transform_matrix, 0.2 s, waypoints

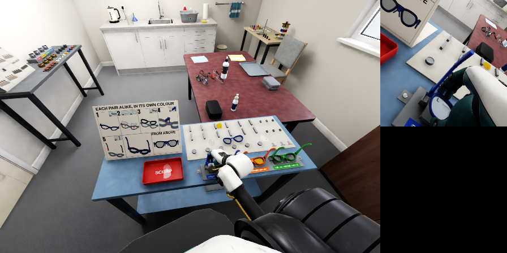R 343 -272 53, 8 14 -99, 99 -16 6, 39, tips 15 19 124, 24 73 125, 6 72 125, -10 43 56, -22 42 51. Base. Head -23 47. Camera 62 -35 714, 63 -26 -73, -39 -92 0
matrix: 0.146 0.986 0.080 0.343 0.978 -0.156 0.136 -0.272 0.146 0.059 -0.988 0.053; gripper: 0.039; thumb: 0.015 0.019 0.124; index: 0.024 0.073 0.125; middle: 0.006 0.072 0.125; ring: -0.010 0.043 0.056; little: -0.022 0.042 0.051
base: 0.000 0.000 0.000
head: -0.400 0.822

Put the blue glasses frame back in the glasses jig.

matrix: 0.147 0.986 0.079 0.342 0.979 -0.156 0.132 -0.273 0.143 0.058 -0.988 0.049; gripper: 0.024; thumb: 0.017 0.037 0.120; index: 0.023 0.063 0.123; middle: 0.006 0.064 0.123; ring: -0.011 0.043 0.056; little: -0.021 0.041 0.052
